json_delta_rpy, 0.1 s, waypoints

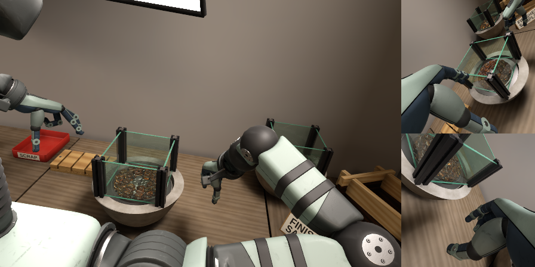R 394 -281 1019, 1 -1 -100, 87 50 0, 30, tips 13 10 105, 12 69 105, 5 36 62, -8 34 55. L 346 75 1141, -4 -23 -97, -82 56 -10, 81, tips 13 11 103, 20 -89 104, 5 -90 106, -8 -34 55. Base. Camera -181 -263 1490, 88 4 -47, 10 -99 11

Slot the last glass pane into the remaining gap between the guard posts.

{"right": {"position": {"x": 0.3, "y": -0.8, "z": -0.5}, "thumb": {"thumb_x": 0.1, "thumb_y": -0.3, "thumb_z": 0.0}, "index": {"index_x": 0.0, "index_y": 0.2, "index_z": 0.0}, "middle": {"middle_x": 0.0, "middle_y": 0.0, "middle_z": -0.6}, "ring": {"ring_x": 0.0, "ring_y": -0.2, "ring_z": -0.6}}, "left": {"position": {"x": -11.4, "y": 55.2, "z": 7.2}, "rotation": {"roll": 6.6, "pitch": -2.1, "yaw": -11.6}, "thumb": {"thumb_x": 0.0, "thumb_y": -1.3, "thumb_z": 0.8}, "index": {"index_x": -0.1, "index_y": -0.1, "index_z": 0.3}, "middle": {"middle_x": -0.1, "middle_y": 0.6, "middle_z": 0.0}, "ring": {"ring_x": 0.0, "ring_y": 0.0, "ring_z": 0.6}}, "base": {"forward": -0.3, "left": 0.3, "turn_left": 0.0}}
